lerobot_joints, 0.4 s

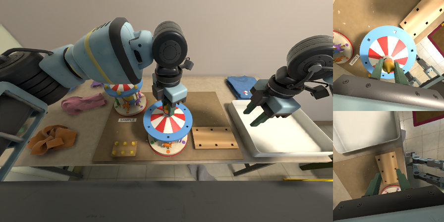R joints 136 65 -105 124 -79 90 -33, 403 -299 213, 0 0 -100, -100 -1 0, 43. L joints 116 13 -80 100 94 -100 -151, 427 -6 230, 0 0 -100, -85 -52 0, 29. Torso joints 430. Base. Head 0 51. Camera 176 0 533, 62 0 -78, 0 -100 0
{"right_j1.pos": 136.0, "right_j2.pos": 65.2, "right_j3.pos": -104.6, "right_j4.pos": 123.8, "right_j5.pos": -79.5, "right_j6.pos": 89.6, "right_j7.pos": -33.2, "right_grip.pos": 39, "left_j1.pos": 116.3, "left_j2.pos": 12.6, "left_j3.pos": -79.9, "left_j4.pos": 100.0, "left_j5.pos": 94.2, "left_j6.pos": -99.8, "left_j7.pos": -150.6, "left_grip.pos": 26, "t1.pos": 429.9, "forward.pos": 0.0, "left.pos": 0.0, "turn_left.pos": 0.0, "pan.pos": 0.0, "tilt.pos": 51.5}

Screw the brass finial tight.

{"right_j1.pos": 136.0, "right_j2.pos": 65.1, "right_j3.pos": -104.6, "right_j4.pos": 123.8, "right_j5.pos": -79.4, "right_j6.pos": 89.6, "right_j7.pos": -33.2, "right_grip.pos": 39, "left_j1.pos": 116.1, "left_j2.pos": 12.6, "left_j3.pos": -79.9, "left_j4.pos": 99.7, "left_j5.pos": 94.4, "left_j6.pos": -99.8, "left_j7.pos": -150.9, "left_grip.pos": 36, "t1.pos": 429.8, "forward.pos": 0.0, "left.pos": 0.0, "turn_left.pos": 0.0, "pan.pos": 0.0, "tilt.pos": 51.4}
